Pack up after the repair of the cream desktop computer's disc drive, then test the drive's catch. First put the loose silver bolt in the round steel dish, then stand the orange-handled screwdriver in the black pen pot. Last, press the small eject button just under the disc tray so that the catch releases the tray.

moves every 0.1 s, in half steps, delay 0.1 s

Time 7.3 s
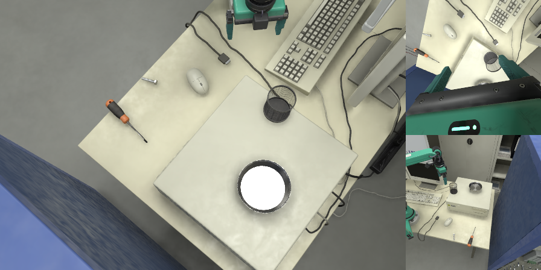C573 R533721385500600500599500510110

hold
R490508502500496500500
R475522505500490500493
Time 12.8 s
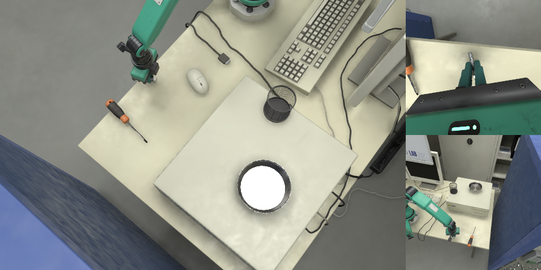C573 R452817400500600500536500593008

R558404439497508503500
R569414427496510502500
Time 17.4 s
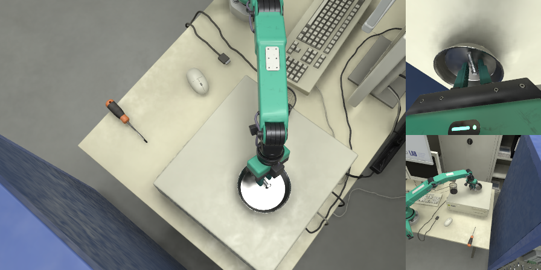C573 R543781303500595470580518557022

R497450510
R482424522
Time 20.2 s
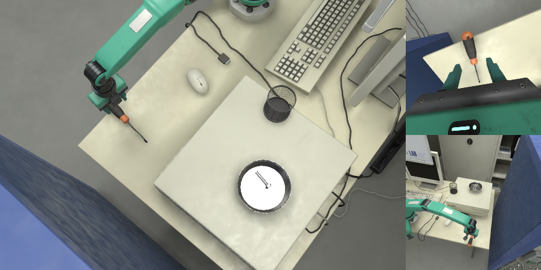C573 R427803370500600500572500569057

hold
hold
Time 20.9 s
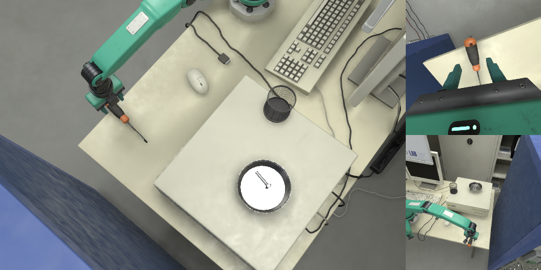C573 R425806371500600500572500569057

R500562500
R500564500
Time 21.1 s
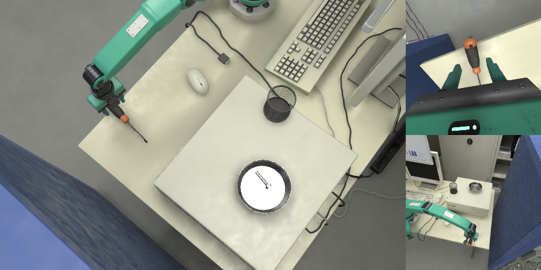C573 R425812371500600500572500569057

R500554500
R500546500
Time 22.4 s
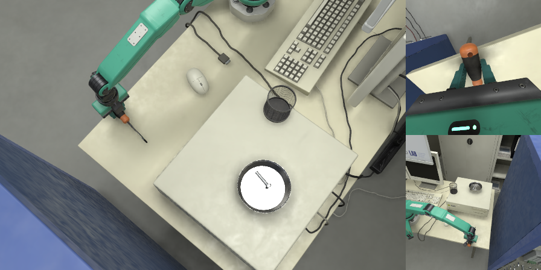C573 R425823371500600500572500569032

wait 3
R500478500
R501452498500498500500
R511420496496494505500
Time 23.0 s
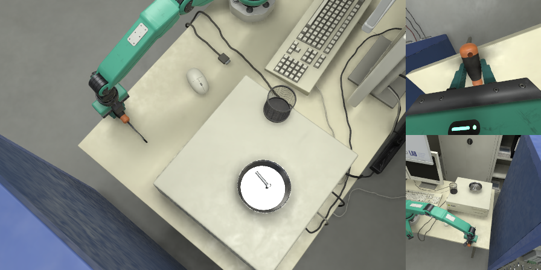C573 R425823371500600500572500569032

R526400493492488509500
R546392491489478514500
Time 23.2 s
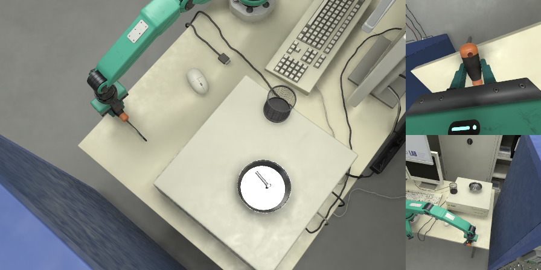C573 R425817371499600499571501570032

R561394488485472519500
R575396486481466523500
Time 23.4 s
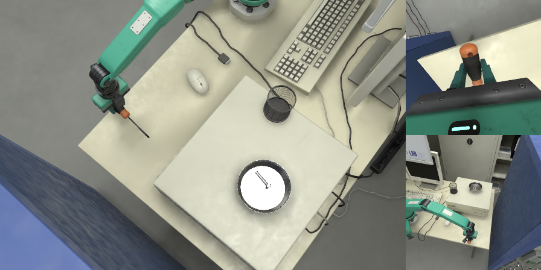C573 R428808370496600496568506574032

R582398484479464526500
R590398481476462530500
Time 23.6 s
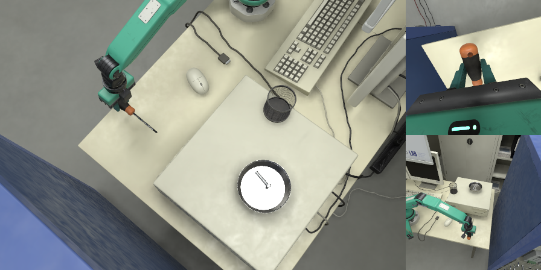C573 R433801370492599492562512578032

R593400480476460530500
R596400480476460532500
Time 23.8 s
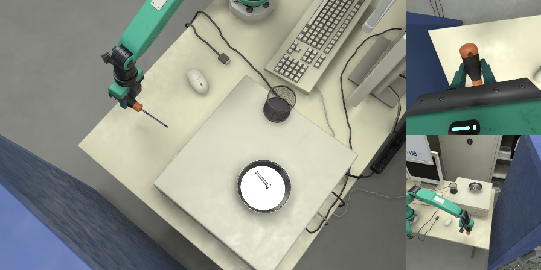C573 R441791368483597481549525584032

R597400478476460532500
R599398477475460534500
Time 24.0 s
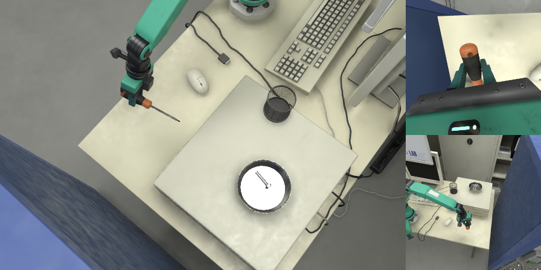C573 R449782366477593472536535587032

R599398477475460534500
R600398475475460534500
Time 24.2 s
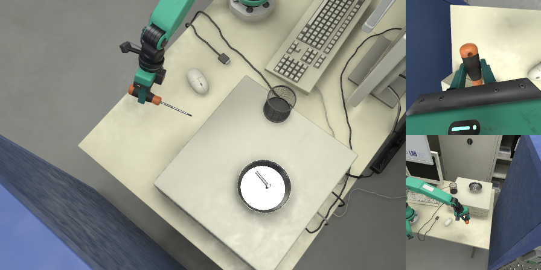C573 R455776365473590465525542587032

R603400475475460534500
R605400475475460534500
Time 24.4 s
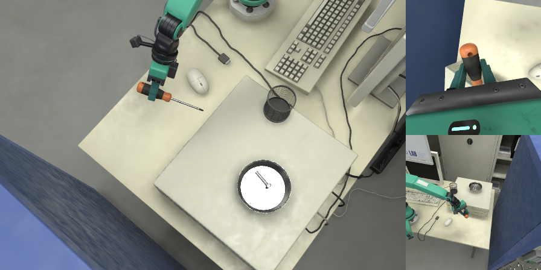C573 R465765363468582452507552585032

R605400475475460534500
R608402475475460534500
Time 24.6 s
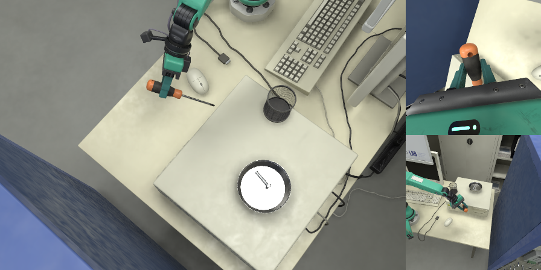C573 R474757361467575443491558581032

R610404476477460535500
R615408475475458537500
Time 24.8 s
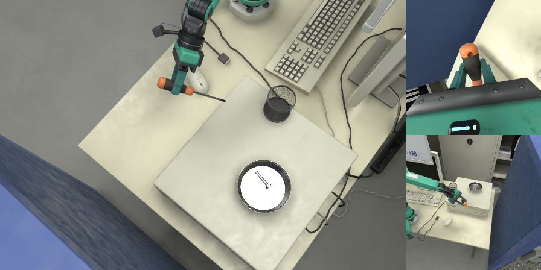C573 R483748359467567434476562575032

R618410475475456537500
R623416476476456540500
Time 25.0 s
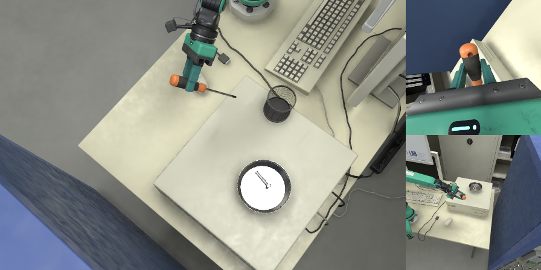C573 R492740357469559425461564566032

R627422477476456540500
R633430476474456541500
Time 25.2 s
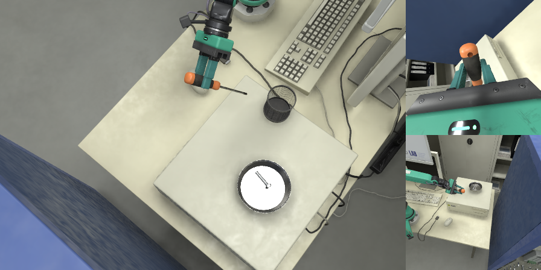C573 R499735356471552420449563559032

R637438477473456543500
R636452479473456543500
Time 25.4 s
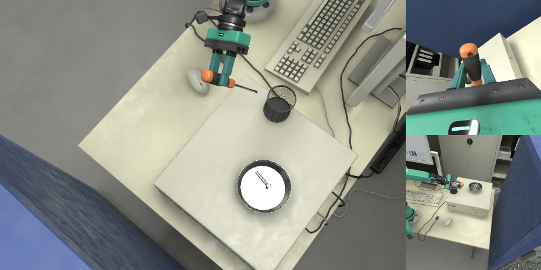C573 R510728354476543413435560547032

R632466481474460541500
R611488487479468532500
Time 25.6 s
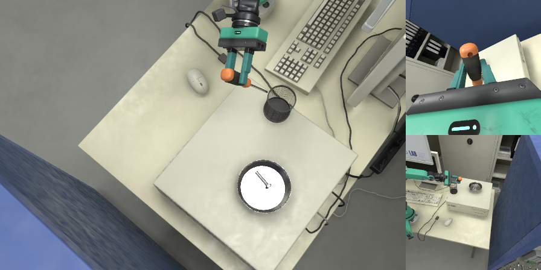C573 R523722352485531406420552530032

R583506493485476524500
R549514496
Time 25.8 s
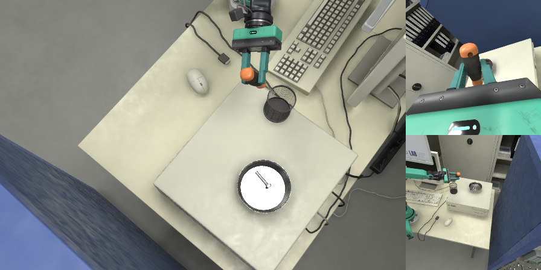C573 R533720350492523403412545518032

hold
R508504499499498502500
